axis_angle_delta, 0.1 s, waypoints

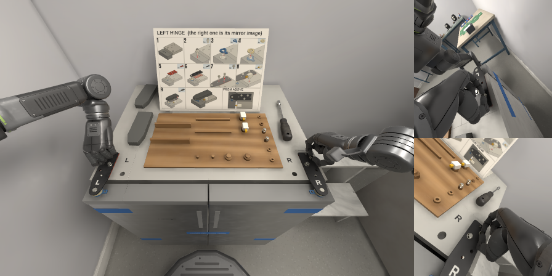R 436 -343 8, 3 1 -100, 99 15 3, 0, tips 18 36 106, 20 56 108, 7 45 63, -11 42 56, -22 42 51. L 432 329 7, -5 0 -100, 99 9 -5, 0, tips 18 -35 105, 19 -56 108, 6 -45 63, -10 -43 56, -22 -42 51. Base. Head 0 43. Camera 129 -1 466, 65 0 -76, 0 -100 0

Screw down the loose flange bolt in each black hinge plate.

right position: -0.1 0.0 -0.2; rotation: -0.03 0.00 -1.00 12.9; gripper: 0.0; thumb: 0.1 0.8 -0.4; index: 0.1 -0.9 -0.5; middle: 0.0 0.0 0.0; ring: 0.1 -0.1 0.0; little: 0.1 -0.1 0.0
left position: 0.0 0.0 -0.1; rotation: 0.00 0.01 -1.00 12.6; gripper: 0.0; thumb: 0.1 -0.7 -0.3; index: 0.1 0.8 -0.5; middle: 0.0 0.0 -0.1; ring: -0.1 -0.1 0.0; little: 0.0 0.0 0.0
base: 0.0 0.0 0.0
